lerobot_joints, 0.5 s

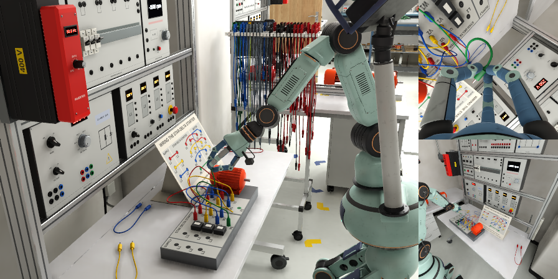R joints -31 7 125 32 -14 -33, 475 274 280, 70 34 -63, 56 29 77, 5, tips 0 -20 145, 5 1 146, -5 2 147. Torso joints 219. Base. Camera 9 1510 881, 33 -87 -36, -94 -34 -3
{"j1.pos": -31.3, "j2.pos": 7.0, "j3.pos": 125.1, "j4.pos": 32.4, "j5.pos": -13.7, "j6.pos": -33.4, "grip.pos": 3, "thumb_x.pos": 0.0, "thumb_y.pos": -20.4, "thumb_z.pos": 145.4, "index_x.pos": 5.1, "index_y.pos": 0.6, "index_z.pos": 146.1, "middle_x.pos": -5.1, "middle_y.pos": 2.4, "middle_z.pos": 146.6, "t1.pos": 219.0, "forward.pos": 0.0, "left.pos": 0.0, "turn_left.pos": 0.0}

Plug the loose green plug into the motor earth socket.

{"j1.pos": -38.5, "j2.pos": 7.9, "j3.pos": 136.6, "j4.pos": 49.9, "j5.pos": -37.7, "j6.pos": -1.2, "grip.pos": 11, "thumb_x.pos": 0.0, "thumb_y.pos": -5.1, "thumb_z.pos": 137.9, "index_x.pos": -17.4, "index_y.pos": -9.9, "index_z.pos": 129.2, "middle_x.pos": 18.6, "middle_y.pos": -10.7, "middle_z.pos": 128.6, "t1.pos": 219.0, "forward.pos": 0.1, "left.pos": 0.0, "turn_left.pos": 0.0}
